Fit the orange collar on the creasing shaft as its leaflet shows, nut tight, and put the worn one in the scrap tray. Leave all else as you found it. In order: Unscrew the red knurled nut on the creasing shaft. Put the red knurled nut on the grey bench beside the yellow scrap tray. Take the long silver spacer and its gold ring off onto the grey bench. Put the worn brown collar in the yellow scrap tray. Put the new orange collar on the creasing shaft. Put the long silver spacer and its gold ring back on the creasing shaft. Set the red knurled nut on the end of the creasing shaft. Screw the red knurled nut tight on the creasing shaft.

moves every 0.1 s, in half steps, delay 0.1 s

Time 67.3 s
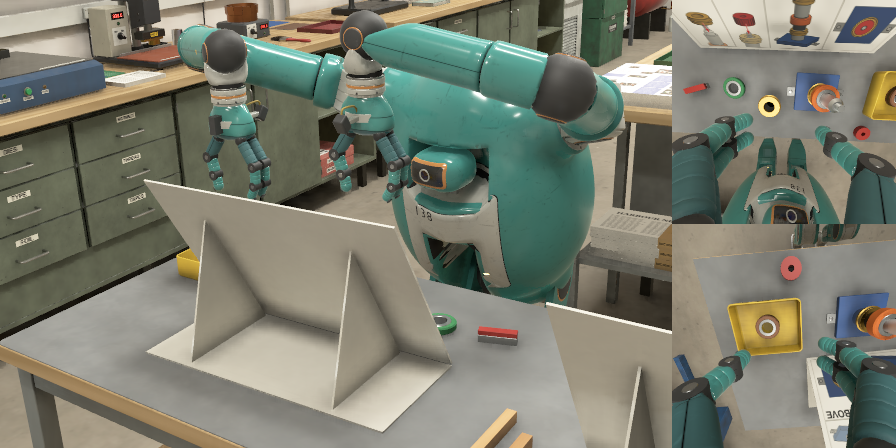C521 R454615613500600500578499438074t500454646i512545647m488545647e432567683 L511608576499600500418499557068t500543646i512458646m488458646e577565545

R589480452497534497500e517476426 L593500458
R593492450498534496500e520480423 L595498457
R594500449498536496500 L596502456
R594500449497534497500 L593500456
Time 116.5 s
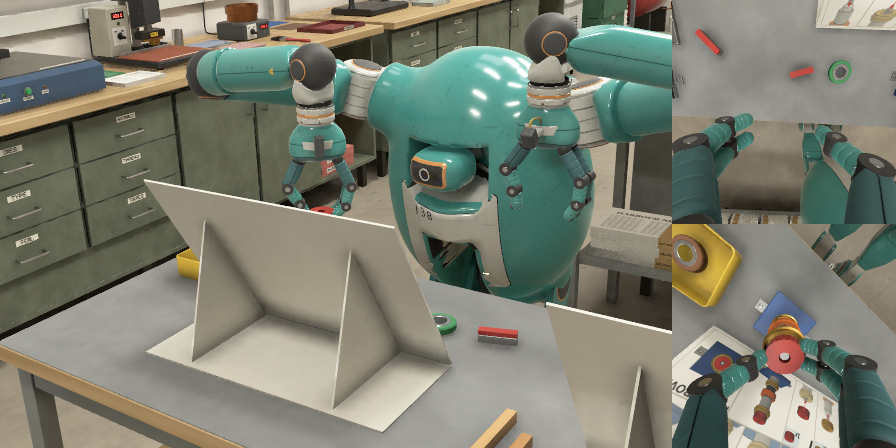C521 R489620587500600500600500501032t500475644i512524645m488524646e441572643 L571608549500600500418500557068t500543646i512458646m488458646e644568549

R500498500501604499500e503480506
R500498500501604499500
R501498499500606500500
R501498499500604500500
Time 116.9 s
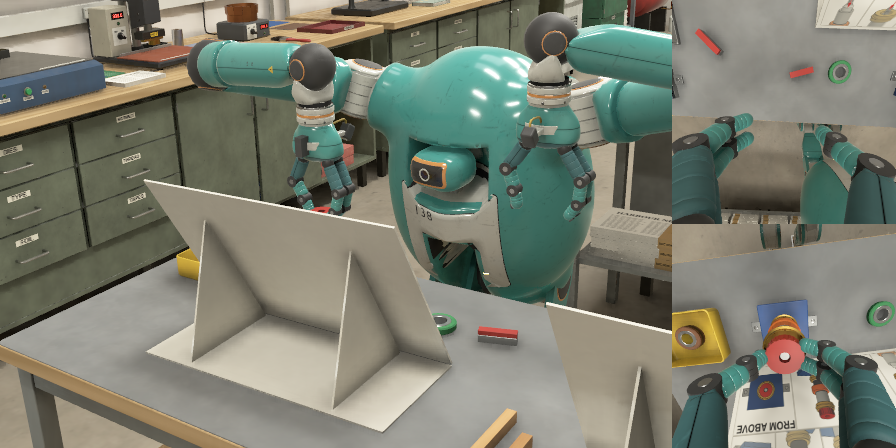C521 R489620587500600501571500430032t500475644i512524646m488524646e442568644 L571608549500600500418500557068t500543646i512458646m488458646e644568549

R500498500499604499500e503478508
R500496500499604499500
R500496500500604500500
R499496499500604500500
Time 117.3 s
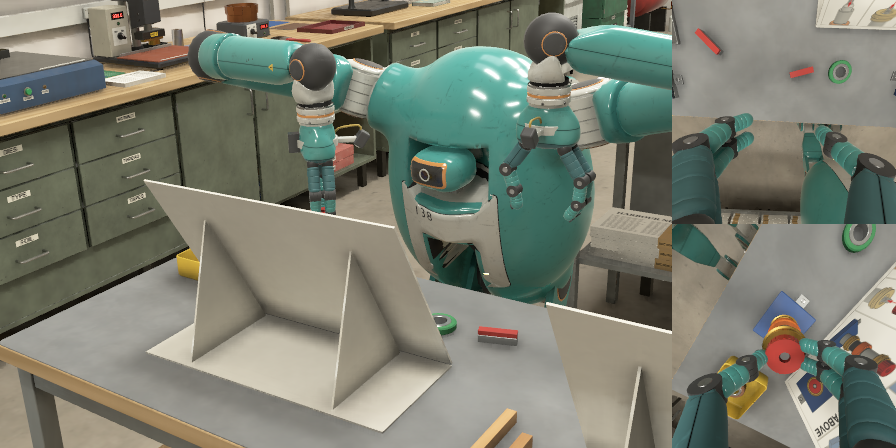C521 R489620587500600500501500400032t500475644i512524646m488524646e443565645 L571608549500600500418500557068t500543646i512458646m488458646e644568549

R499496499500604500500e507478504
R499496499500606500500
R499496499500606500500
R499496499499598499500
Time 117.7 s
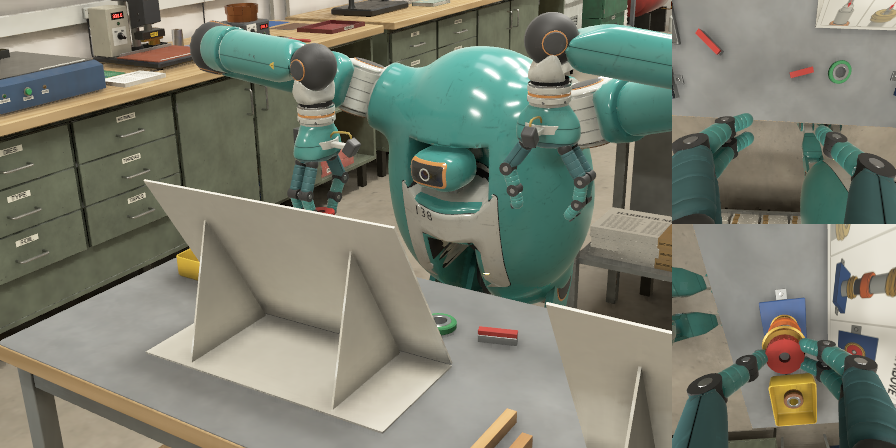C521 R489620587500600501430500428032t500475644i512524646m488524646e444561646 L571608549500600500418500557068t500543646i512458646m488458646e644568549

R499496499499562499500
hold
hold
hold
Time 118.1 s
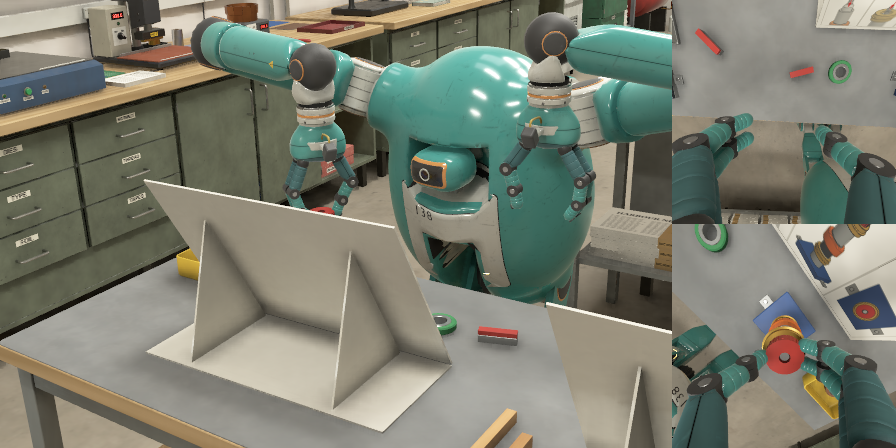C521 R489620587501600500406500467032t500475644i512523646m488524646e444559646 L571608549500600500418500557068t500543646i512458646m488458646e644568549

Rt500516495i500488497m500487497
R497494500t500501500i500499500m500499500
Rt500499500i500501500m500501500
R499494501t500498500i500503500m500503500
R500482500t500498499i500504499m500504499
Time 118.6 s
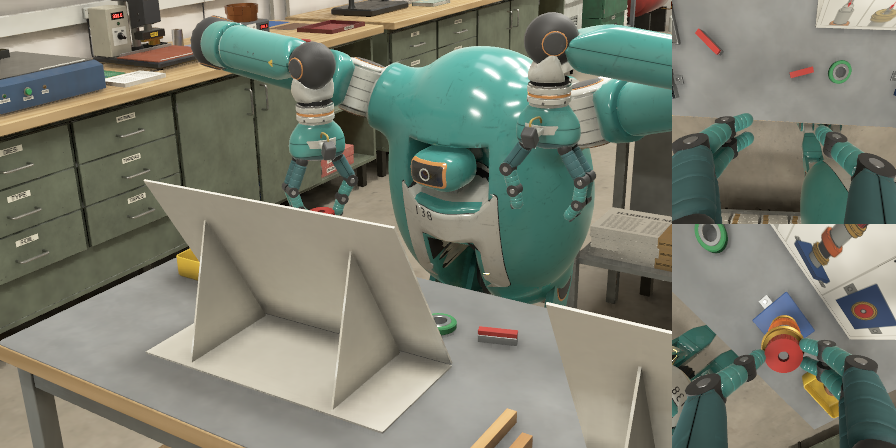C521 R489619587500600500405500467037t500471645i512525646m488526646e444559647 L571608549500600500418500557068t500543646i512458646m488458646e644568549

R499466504t500493500i500509500m500508500e506480505
R491448519t500489500i500512500m500512500e502472524
R480440542i500510501
R467460568
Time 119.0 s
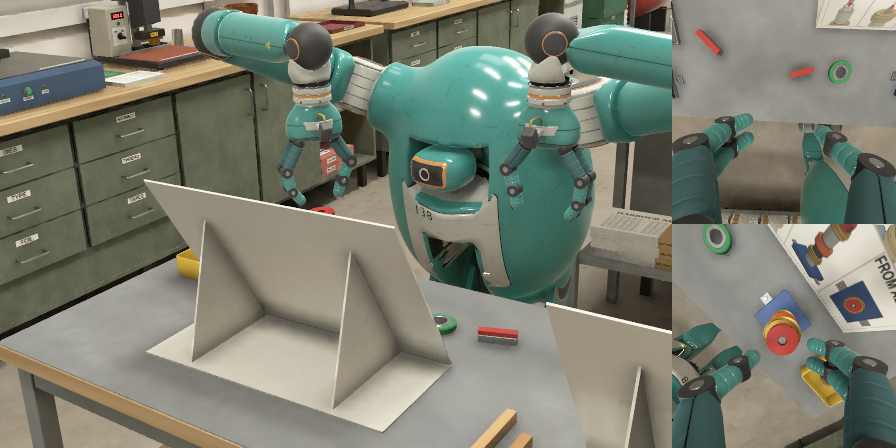C521 R487611589500600500405500468054t500463645i512535646m488535646e445555649 L571608548500600500418500557068t500543646i512458646m488458646e644568549

R456484585
R452498589
R458500584501500501500
R470502562
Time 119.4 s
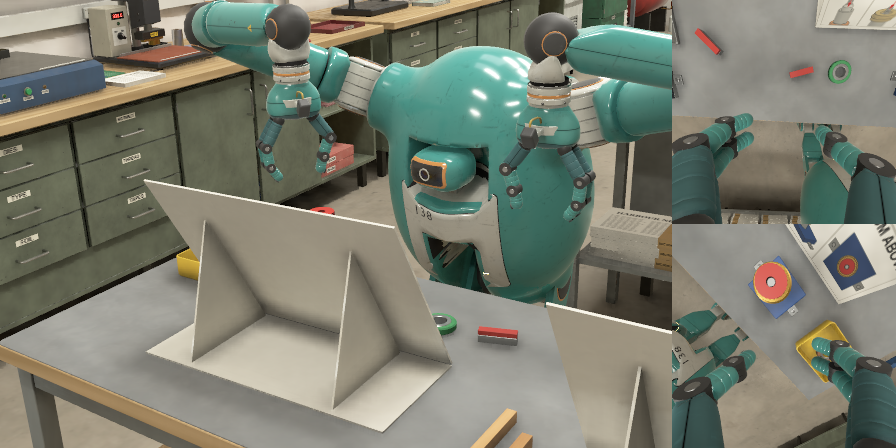C521 R477607609500600499405500468061t500460645i512538647m488538646e437556672 L571608549500600500418500557068t500543646i512458646m488458646e644568549

R480500539
R491500519
hold
hold
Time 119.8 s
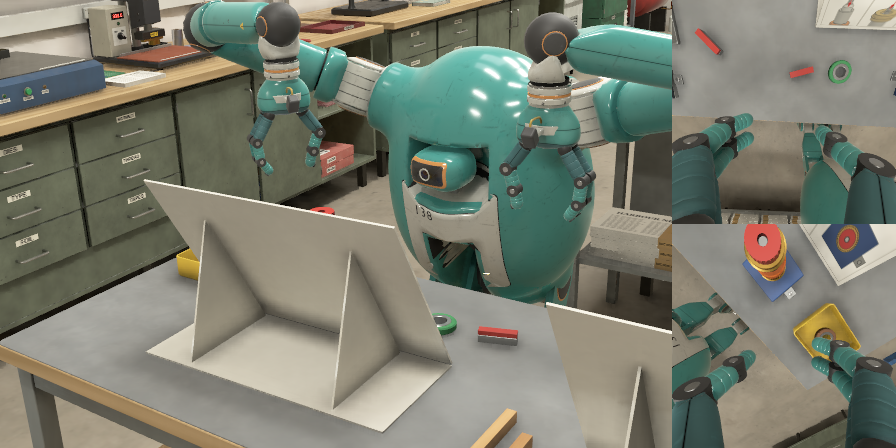C521 R475607615500600500405500468061t500460645i512538647m488538646e436557678 L571608549500600500418500557068t500543646i512458646m488458646e644568549

hold
hold
hold
hold
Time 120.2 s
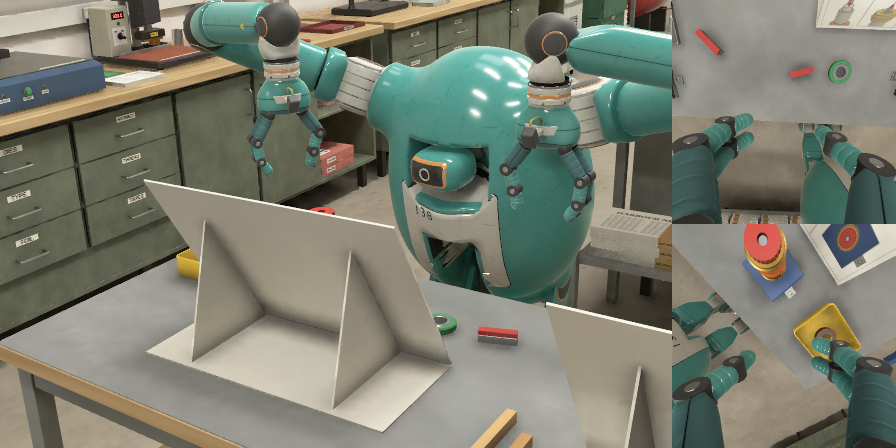C521 R475607615500600500405500468061t500460645i512538647m488538646e436557678 L571608549500600500418500557068t500543646i512458646m488458646e644568549

hold
hold
hold
hold
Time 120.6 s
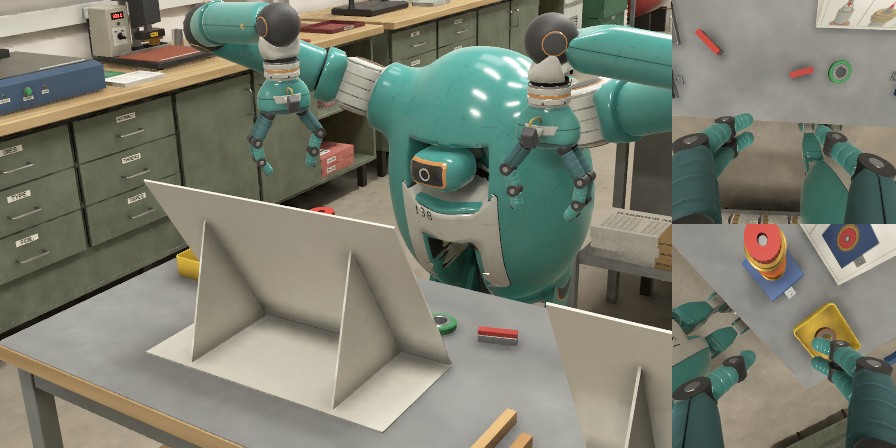C521 R475607615500600500405500468061t500460645i512538647m488538646e436557678 L571608549500600500418500557068t500543646i512458646m488458646e644568549

done
